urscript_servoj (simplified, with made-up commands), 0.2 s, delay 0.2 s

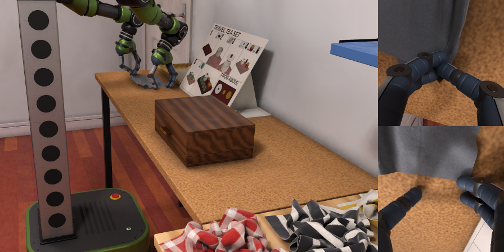R joints -42 17 52 15 -108 32, 347 43 798, 1 -12 -99, 98 21 -2, 44, tips 0 -32 145, 12 27 146, -12 31 146. L joints 15 -23 98 -3 -102 -16, 273 261 809, 25 -7 -97, -97 -2 -24, 0, tips 0 3 140, 12 -2 147, -12 -10 142. Torso joints 782. Base. Camera -164 -1586 1263, 34 87 -35, 94 -35 3
right: servoj([-0.7414, 0.3003, 0.9028, 0.2673, -1.8804, 0.5622])
right: rq_move(166)
right: set_thumb([0.000, -0.032, 0.145])
right: set_index([0.012, 0.027, 0.146])
right: set_middle([-0.012, 0.031, 0.146])
left: servoj([0.2648, -0.3931, 1.7164, -0.0570, -1.7745, -0.2805])
left: rq_move(255)
left: set_thumb([0.000, 0.003, 0.140])
left: set_index([0.012, -0.002, 0.147])
left: set_middle([-0.012, -0.010, 0.142])
set_torso([0.782])
set_base([0.000, 0.000, 0.0000])

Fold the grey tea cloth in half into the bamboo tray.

right: servoj([-0.7306, 0.3446, 0.8320, 0.2586, -1.8571, 0.5472])
right: rq_move(152)
right: set_index([0.012, 0.041, 0.149])
right: set_middle([-0.012, 0.031, 0.147])
left: servoj([0.2645, -0.3923, 1.7163, -0.0573, -1.7758, -0.2802])
left: set_thumb([0.000, -0.012, 0.131])
left: set_index([0.012, 0.022, 0.134])
left: set_middle([-0.012, -0.003, 0.139])
